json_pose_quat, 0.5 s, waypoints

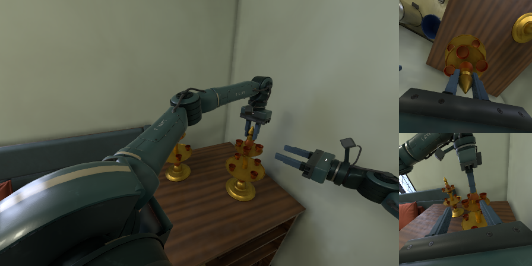R 565 160 343, 3 100 -7, 100 -3 0, 65. L 600 306 340, -1 0 -100, 7 100 0, 28. Base. Head 49 27. Camera 90 69 618, 59 67 -46, 75 -66 0
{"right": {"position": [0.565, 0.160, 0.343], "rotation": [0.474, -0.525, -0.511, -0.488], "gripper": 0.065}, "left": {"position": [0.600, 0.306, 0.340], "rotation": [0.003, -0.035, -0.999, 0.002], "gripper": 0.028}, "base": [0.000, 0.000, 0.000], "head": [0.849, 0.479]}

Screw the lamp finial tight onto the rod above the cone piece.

{"right": {"position": [0.564, 0.160, 0.343]}, "left": {"position": [0.600, 0.305, 0.340], "rotation": [0.000, -0.048, -0.999, 0.004], "gripper": 0.043}}
